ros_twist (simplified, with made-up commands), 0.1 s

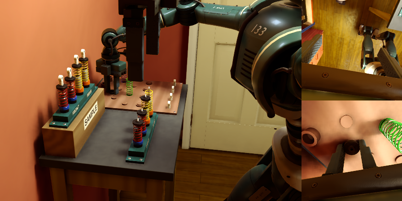R 591 -323 15, 0 0 -100, -95 31 0, 29. L 316 366 388, 0 0 -100, 0 -100 0, 110. Base. Camera 218 835 547, 17 -89 -43, -98 -19 1

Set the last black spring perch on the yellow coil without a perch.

right_twist: {linear: {x: -0.026, y: 0.025, z: 0.111}, angular: {x: 0.00, y: 0.00, z: 0.00}}
right_gripper: {position: 0.024}
left_twist: {linear: {x: 0.000, y: 0.000, z: 0.000}, angular: {x: 0.00, y: 0.00, z: 0.00}}
left_gripper: {position: 0.110}
cmd_vel: {linear: {x: 0.000, y: 0.000}, angular: {z: 0.00}}
